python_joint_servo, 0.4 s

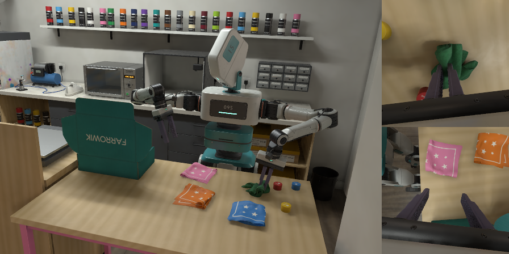R joints 96 81 -72 126 -64 91 -31, 338 -262 181, 6 34 -94, 99 -17 0, 80. L joints 103 57 -111 111 -80 71 44, 424 229 33, -1 -17 -99, -11 -98 17, 12. Torso joints 328. Base. Camera 1767 224 747, -92 -24 -32, -27 96 4
right.servo_j([1.673, 1.412, -1.263, 2.194, -1.122, 1.592, -0.546])
right.gripper.move(0.080)
left.servo_j([1.799, 0.999, -1.933, 1.934, -1.394, 1.247, 0.769])
left.gripper.move(0.012)
torso.move(0.328)
base.move(0.000, 0.000, 0.000)

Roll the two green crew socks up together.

right.servo_j([1.673, 1.413, -1.263, 2.194, -1.122, 1.592, -0.547])
left.servo_j([1.875, 0.794, -1.959, 1.963, -1.493, 1.421, 1.000])
left.gripper.move(0.006)
